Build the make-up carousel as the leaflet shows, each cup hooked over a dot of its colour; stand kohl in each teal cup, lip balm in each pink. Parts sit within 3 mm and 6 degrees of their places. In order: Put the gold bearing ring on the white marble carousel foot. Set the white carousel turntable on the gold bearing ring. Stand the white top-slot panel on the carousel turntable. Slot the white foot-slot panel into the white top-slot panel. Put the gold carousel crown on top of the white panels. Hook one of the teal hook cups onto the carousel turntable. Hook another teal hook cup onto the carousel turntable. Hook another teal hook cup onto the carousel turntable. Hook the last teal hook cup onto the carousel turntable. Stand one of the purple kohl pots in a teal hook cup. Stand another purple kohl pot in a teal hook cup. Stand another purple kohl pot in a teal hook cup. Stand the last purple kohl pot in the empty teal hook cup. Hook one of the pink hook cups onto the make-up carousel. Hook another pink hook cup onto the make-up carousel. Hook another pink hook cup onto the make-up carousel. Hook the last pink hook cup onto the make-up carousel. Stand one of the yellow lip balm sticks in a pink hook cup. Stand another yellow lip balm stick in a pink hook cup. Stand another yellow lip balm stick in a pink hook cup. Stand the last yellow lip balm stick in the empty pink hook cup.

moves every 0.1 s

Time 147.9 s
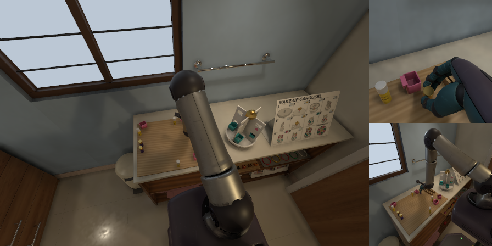C553 R509694397466587536561491579016t515531624i524561626m507563625r490541559l479541553e505570333 E489552

R541470453496509499500r500501499e511463476
R548470448494514499500
R554472445492520500500
R559476446490524501500
R563479448490526503500
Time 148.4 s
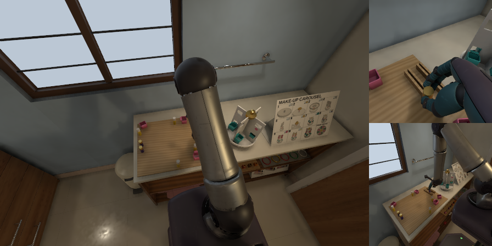C553 R526684379473590535575497566016t515531624i524561626m507563625r490542558l479541553e509555322 E489552

R567481452491523503500
R570481455494517504500
R574481459496510503500
R576480463499504503500
R577481471502499501500
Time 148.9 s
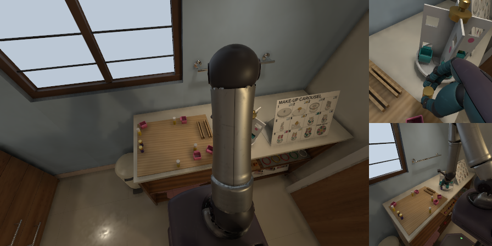C553 R557676361476591534588505548016t515531624i524561626m507563625r490542558l479541553e527544314 E489552

R578484482506497500500
R573490496509497498500
R562497512511498496500
R546503522511499495500
R530506525510500495500
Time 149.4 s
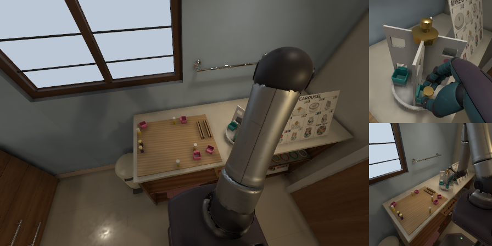C553 R582673363478587544586496551016t515531624i524561626m507563625r490542558l479541553e551545312 E489552

R517506520508500496500
R508504511
R503501504
hold
hold
hold
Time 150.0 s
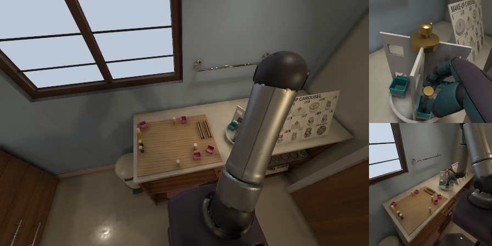C553 R585674367481585548586491550016t515531624i524561626m507563625r490542558l479541553e554549317 E489552

hold
hold
hold
R499500499
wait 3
R500505499499500501500
R500510500498500501500
R500515500
R500517500e501515516
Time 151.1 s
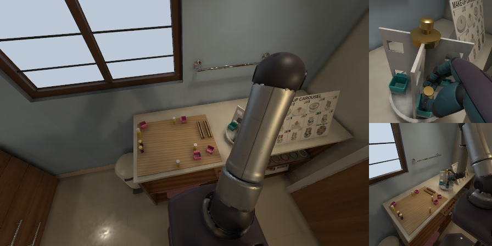C553 R585677367480586547586492550016t515531624i524561626m507563625r490542558l479541553e555551319 E489552

R499518500
R500518499
R500517499
R500515499
R500510499
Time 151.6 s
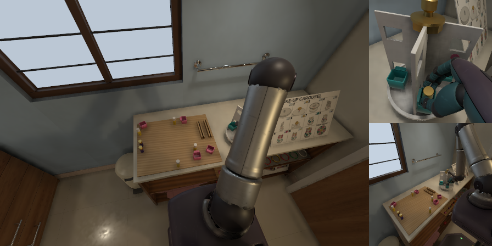C553 R585683368480586547586493550016t515531624i524561626m507563625r490542558l479541553e556558326 E489552

hold
hold
hold
R500500499500499500500t501505499i500497499
R500500499500498500500t500502500i500499500m500499500
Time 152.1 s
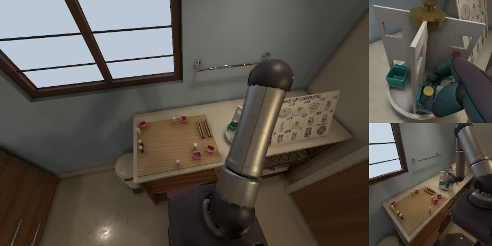C553 R585685368480586547586493550016t515531624i524561626m507563625r490542558l479541553e557559327 E489552

Rt500499500i500501500m500501500
Rt500497500i500504500m500504500
Rt500495500i500505500m500506500
Rt500493500i500508500m500506500r500500502l500499502
Rt500496500i500506500l500500503
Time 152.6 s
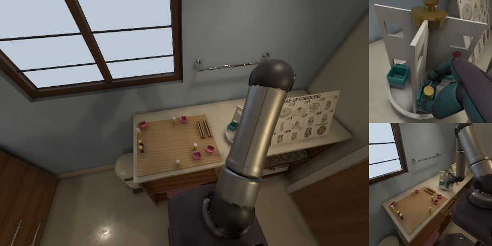C553 R585686368479586546585493552027t515526624i524567626m507569625r490542558l479541553e557559327 E489552

Ri500503500m500501500r500499506l500499503
R500495499l500500503
R501487498r500499505
R496481490499502499500r500500502l500500502
R487479476495504496500r500500502
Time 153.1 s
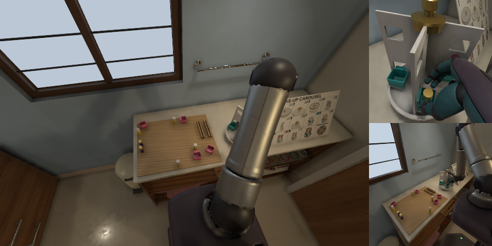C553 R585683367480586546585492552031t515524624i524570626m507570625r490540565l478540557e556556324 E489552

R467482468493506494500t500498500i500501499m500502500
R444486469493505493500l500499501
R426492478495503494500i500501500
R416498490498500495500
R412503502501497497500l501500501
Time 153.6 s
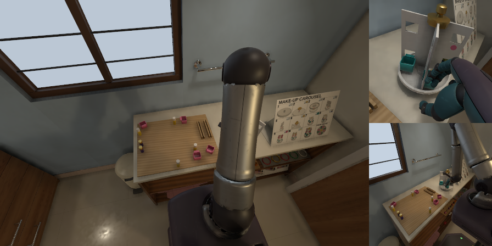C553 R564678358489591541587489547034t515522624i524571626m507572625r490540566l478539559e534549321 E489552

R412507511503495499500
R412509515504494500500
R412509516504494501500
R411509515504495501500
R411508512504495501500
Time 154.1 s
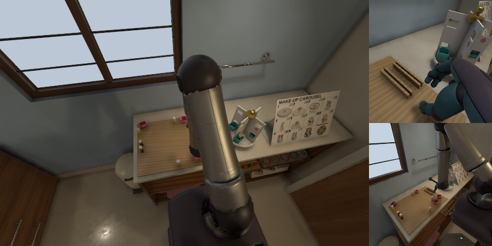C553 R529681363487589544584486553034t515522624i524571626m507572625r490540566l479539560e509553320 E489552

R410508509503496501500
R410507505502497502500
R410506500501498502500
R411505495
R411504489500499502500
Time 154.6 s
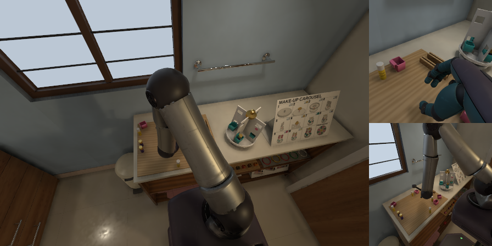C553 R497683366484587547582485556034t515522624i524571626m507572625r490540566l479539560e493558315 E489552

R411503485499500502500
R412504482498500503500
R413505481498499503500
R418508481498497503500
R426510483500495503500
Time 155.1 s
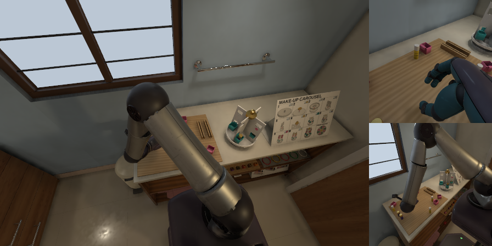C553 R461685360481587545582488556034t515522624i524571626m507572625r490540566l479539560e481565311 E489552

R439512486500494503500
R454511490501493503500
R470509493501494503500
R485505496
hold
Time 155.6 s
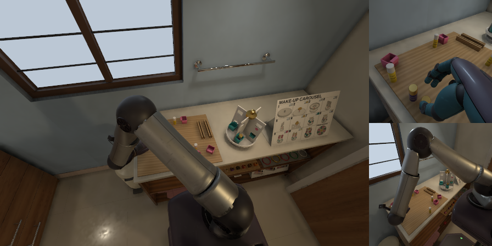C553 R439690356475586544577491563034t515522624i524571626m507572625r490540566l479539560e474572309 E489552

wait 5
R502499500
hold
hold
R503493500500497500500
R504487500500493501500
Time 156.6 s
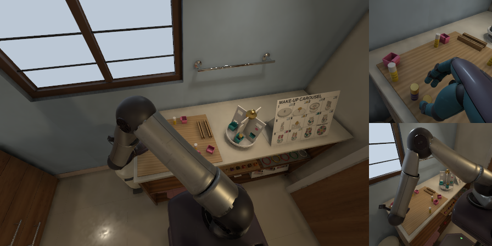C553 R439690356474586543577491564034t515522624i524571626m507572625r490540566l479539560e474572309 E489552

R507479502499485503500
R509474503498479506500
R512472506493472511500
R515470507489467513500
R523465511486462510500
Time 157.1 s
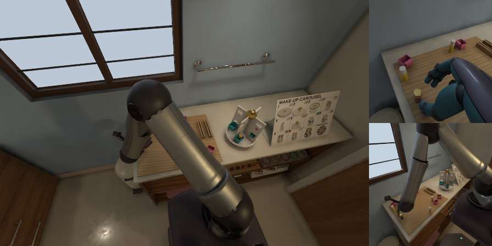C553 R441681358455584529555502583034t515522624i524571626m507572625r490540566l479539560e487559309 E489552

R531460514487459504500
R540462517490457497500
R546469519494457492500
R546482519497460491500
R541493517499464492500
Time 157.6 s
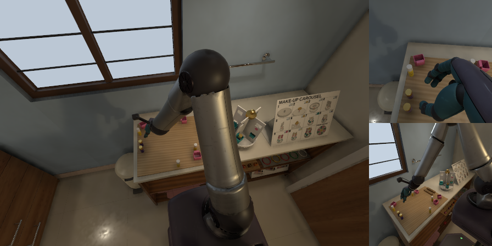C553 R454668363452587489503514599034t515522624i524571626m507572625r490540566l479539560e516545312 E489552

R532500514500472495500
R524503511500479497500
R515502506500487498500
hold
hold
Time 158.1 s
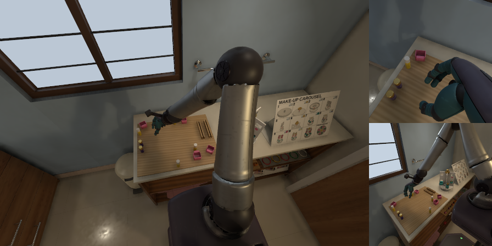C553 R463669366462589476476515596034t515522624i524571626m507572625r490540566l479539560e533548319 E489552

R501500500
hold
hold
hold
R498495497501503501500
R496490495502507502500
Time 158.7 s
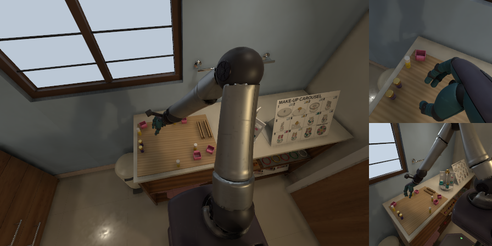C553 R463669366462589476475515596034t515522624i524571626m507572625r490540566l479539560e533548320 E489552

R491487491505513503500
R487487487507518504500
R481492485512525504500
R477499483515530504500
R475509483517535502500e426508481
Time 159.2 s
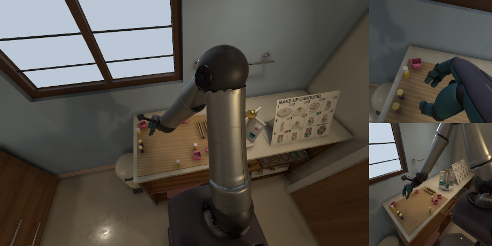C553 R458665363455589493496506600034t515522624i524571626m507572625r490540566l479539560e518544310 E489552

R474520482517538501500e422523492
R472535482513539502500e420540503
R470547482508539503500e421553509
R470552483503536503500e430558511
R472550485500532502500
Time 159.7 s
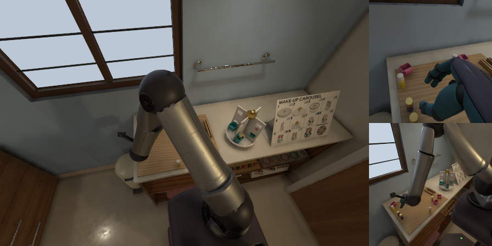C553 R446676359458585532545490588034t515522624i524571626m507572625r490540566l479539560e489558311 E489552

R477541488498525500500
R482531492497518499500
R490518495
R496509497498505499500
hold
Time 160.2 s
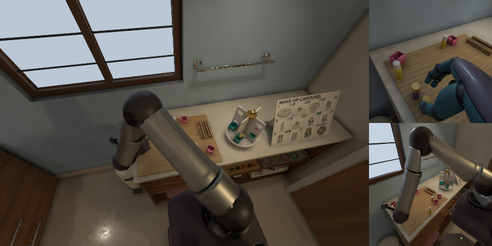C553 R439690356469586541569492571034t515522624i524571626m507572625r490540566l479539560e477572313 E489552

hold
hold
R501499500
R501504500t500502500i500498500m499499500
R502512500501500500500t501506499i499496499m499497499r500500498l500500498
R503520500t500501500i500498500m500499500r500500499l500499500
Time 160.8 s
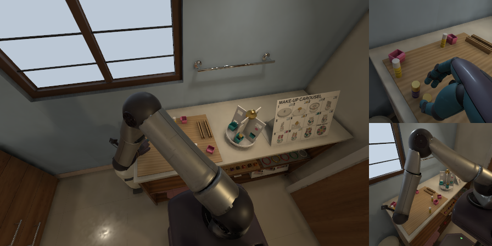C553 R439693356469586541570491571029t515525624i524568625m506570625r490540565l479539559e477573313 E489552

R503524499t500505499i500497499m500497499r500500498l500500499
R502520499t500508500i500490500m500490500r500500501l500500501
R501513499t500510500m500489500
Rt500503501i500499501m500496501
Rt500502499i500501499m500502499r500500499l500500499
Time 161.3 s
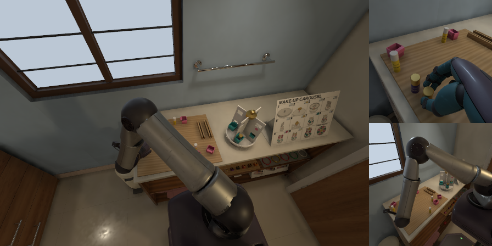C553 R439699356469586541570491571017t515530625i524562626m506562626r490540566l479539559e474579314 E489552

Rt500505498i499500499m500501499r500500497l500500497
Rt500502499i499500499m500501499
Rt500504500i500496500m500496500r500500497l501500497
Rt500503500r500500497l501501498
hold
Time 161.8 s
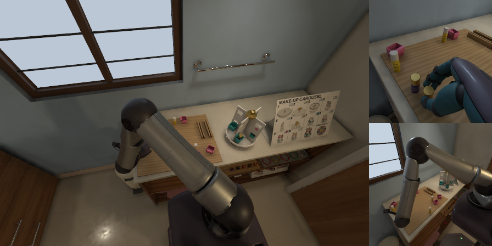C553 R439699356469586541570491571016t515531624i524562626m506563625r491540561l479540555e473579314 E489552

Rt500504499r499501498l500501499
R502499500t500505499i499498499m500498499
R508495501500502500500l500500499
R517491503500506500500
R531487506501511501500
R544485508501516502500
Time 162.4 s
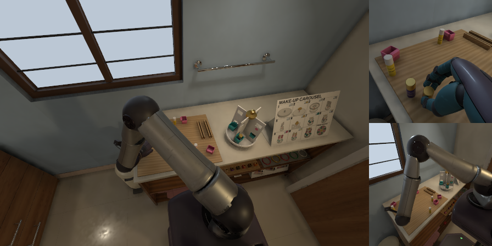C553 R443697357471586542573491567016t515531624i524562625m506563625r490541560l479540554e475577315 E489552

R558483512501521503500
R569481515501525503500
R575480518502527503500
R578481519502527502500
R579482520502526502500m500497499r500501499
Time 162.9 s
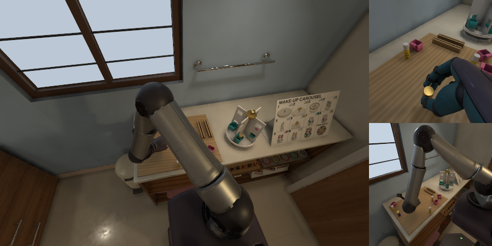C553 R469690363483584552591493540016t515531624i524562625m506563625r490541560l479540554e486569319 E489552

R579482521501525502500t500506498
R579482522502525502500
R579482521502525502500r500500499l500501499
R579481521502526501500
R579481521502527501500t501504499i500499500
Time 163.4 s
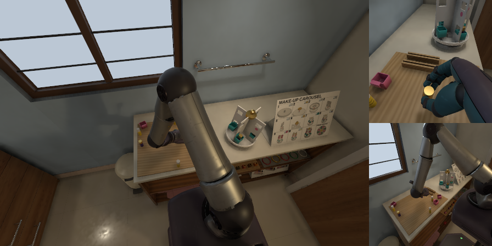C553 R501683372500582557600496506016t515531624i524562625m506563625r490542559l478541553e500562323 E489552

R579480521502528500500l501500501
R578479521503529500500r500500501
R578479520502530499500i500498499
R579480520502531499500
R579484520500532499500
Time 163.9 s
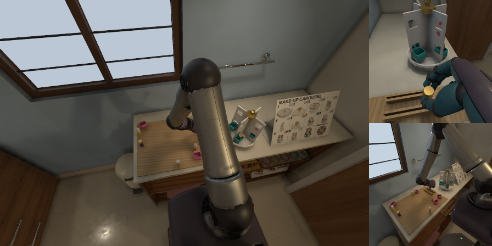C553 R533675381523581554594496467016t516531624i524562625m506563625r490542560l479541554e515558327 E489552

R580488521499533499500
R580494520498535500500
R579497520497535500500
R573501518496533501500e534530526
R564503515496529502500
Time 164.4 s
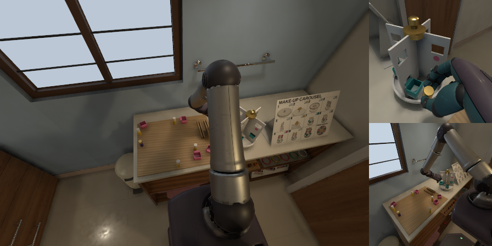C553 R565672388545582535569494428016t516531624i524562625m506563625r490542560l479541554e530565335 E489552

R550505511496523502500
R537504508497518502500t499506499
R522503504t499505499
R511501502
Rt500505499
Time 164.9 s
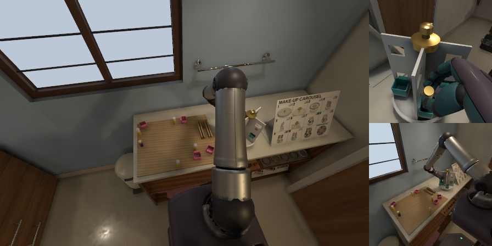C553 R579674391550584521550492414016t515531624i524562625m506563625r490542560l479541554e538573340 E489552

hold
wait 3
R499500499
hold
hold
R500503498499500503500
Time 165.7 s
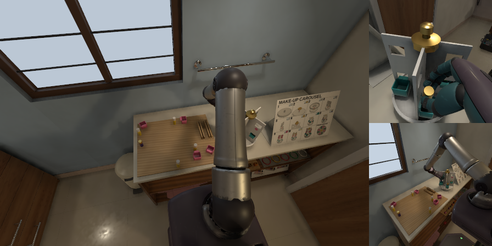C553 R579674391550584521550492414016t515531624i524562625m506563625r490542560l479541554e538573341 E489552

R500506497498500506500
R501512496498501506500
R501516497498500505500
R500520498
R500520499
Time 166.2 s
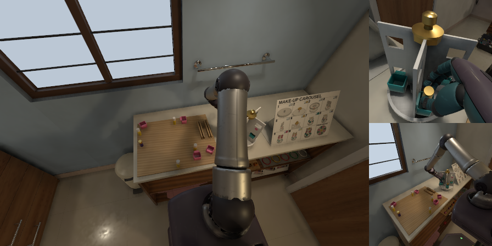C553 R579679390545588518550493414016t515531624i524562625m506563625r490542560l479541554e540575342 E489552

R500519499
R501517499
R501512499
hold
R500502499
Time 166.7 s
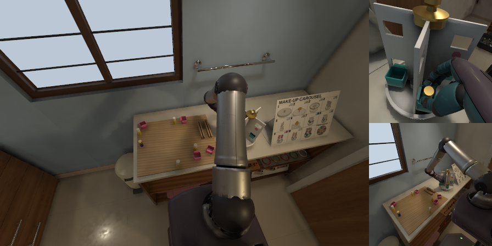C553 R579686390544588518550493414016t515531624i524562625m506563625r490542560l479541554e540580344 E489552

hold
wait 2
Rt501504499m500498499
R500500499500499500500t500501500i500499500m500499500
Rt500499500i500501500m500501500
Rt500497500i500503500m500503500
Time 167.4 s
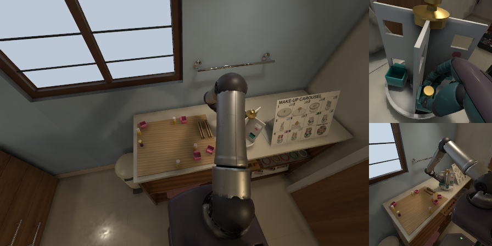C553 R579686391544588519550493414017t515531625i524562625m506564625r490542560l479541554e540580344 E489552

Rt500495500i500505500m500505500
Rt500493500i500507500m500506500r500500502l500499502
Rt500495500i500505500m500504500l500499504
Rl500499504
R500495498r500500502l500499503
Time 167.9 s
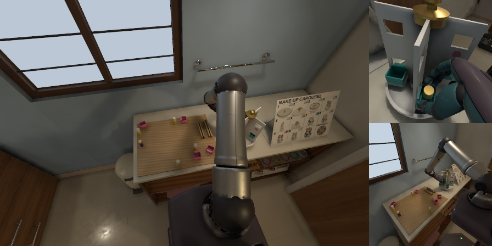C553 R579686391544588519551493414031t515524624i524570625m507570625r490542562l479540557e540580344 E489552

R500488498r500500502
R493477499499495500500r500500502
R482467501498488501500r500500502
R470457502495477500500t500488500i499512500m500512500l501500501
R461447503493468499500t500480500i499520500m500520500r500499501
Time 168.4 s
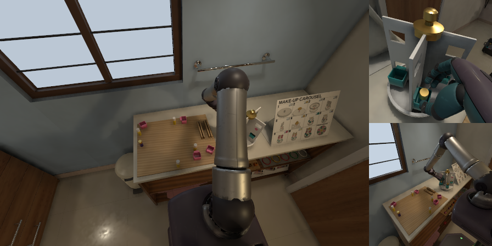C553 R575677391541588521560491420036t515521625i524572625m507572626r490541565l479539559e538572340 E489552

R462442502491461497500r500499501e476450464
R468442500490458495500i500510500
R482446495490456491500
R496452492492456488500
R510459488494456487500
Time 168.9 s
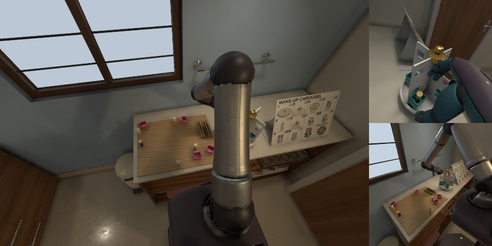C553 R564655391533589531592477467072t515504624i524590625m507590625r490541566l479539560e531552323 E489552

R521465486495456488500
R526472486495455490500
R527477487493455494500
R525483489491455497500
R524486491488456500500
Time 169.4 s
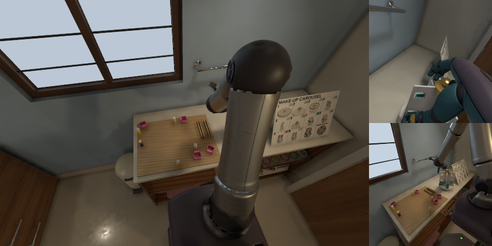C553 R572643388521588542590465528072t515503624i524591625m507590625r490541566l479539560e536538303 E489552

R521490493485456501500
R519493495482457500500
R518495496481459499500
R517497497481461497500
R518499497481462496500
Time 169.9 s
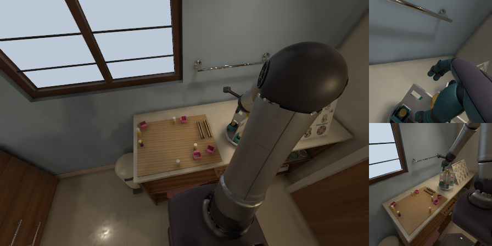C553 R578641386501597526557478580072t515503624i524591625m507590625r490541566l479539560e545534292 E489552

R521501497483462495500
R524502497484462494500e557512490
R528504496488464495500e556515493
R530506495491467496500
R529509494494473499500
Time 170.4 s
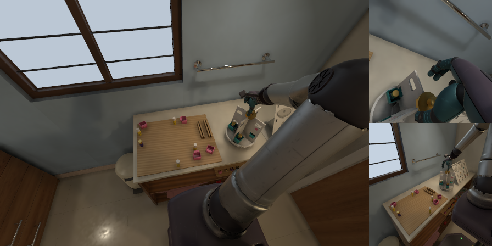C553 R587644383501600504509496600072t515503624i524591625m507590625r490541566l479539560e565538288 E489552

R526509494496481501500
R518506495498489501500
R509503497
hold
hold
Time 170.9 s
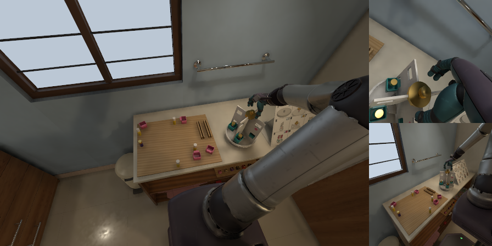C553 R594646382500600500491500600072t515503624i524591625m507590625r490541566l479539560e575543287 E489552

hold
hold
R500501499t500501500i500499500m500499500
R499507500t500503500
R498514501t500508500i500497500m500496500r500500499l500500498
R498520501t500502500i500499500m500499500r500500501l500500499
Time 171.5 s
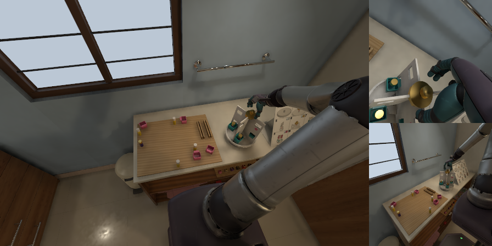C553 R594649382500600500491500600065t515508624i523589625m506588625r490540565l479539559e576544288 E489552

R499521501t500506500i500496500m500496500r500500499l500500499
R499515500i500490500m500490500r500500501l500500501
R499508499500501500500i500488500m500489500
Rt500504500i500495500m500495500
Rt500499500
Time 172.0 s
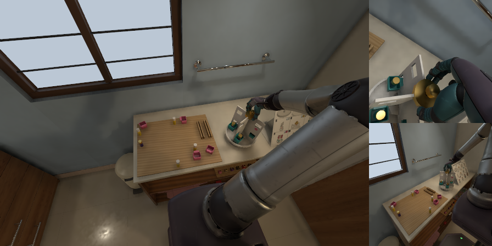C553 R593654383500600500492500600052t515512624i524579626m506579626r490540566l479539560e579546290 E489552

R499500499500500500500t500506500i500499500m500498500r500500499l500500499
Rt501511499i500495499m500494498r500500497l500500497
R500500499500499500500t501515498i500493499m500493498l501500497
Rr500500497
R500499499500496500500t501515498i499492499m500492498r500500497l501501498
R499499499500493500500l501501498
R499499499500488500500r500500497l500500498
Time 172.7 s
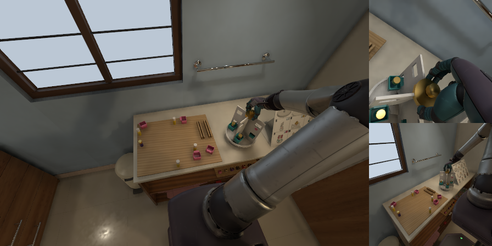C553 R594654383500600500489500599050t515514624i524579625m507578625r490540561l479540555e580547290 E489552

R499499499500484500500m499492499r500500497l500500498
R500499498500478500500
R500499499500473500500m500492499r500501497l500501498
R500499498500467500500
R500499499500462500500
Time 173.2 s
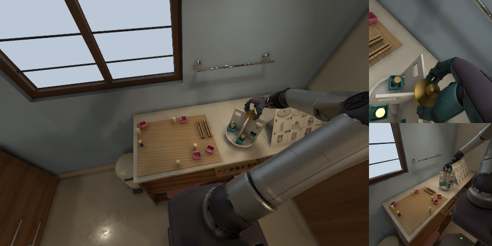C553 R593654383500600500459501591049t516513624i523579625m506577625r490541557l479541552e588552289 E489552

R500499499500458501500t499515498r499501499l500501499
R500499499500456501500
R500499498500456501500
R500499498500456500500r500501499
R500499499500457500500
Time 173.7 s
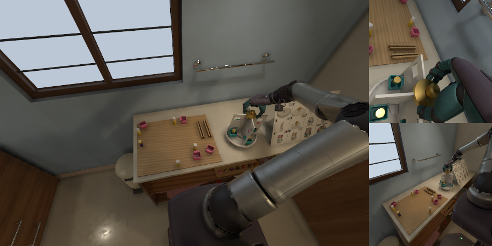C553 R593654382500600500415500553049t516513624i524579625m506578625r490542556l478542551e597564294 E489552

R500500499500458500500
R499500499500462500500
R499499499500466500500
R499499498500471500500
R499499498500476500500
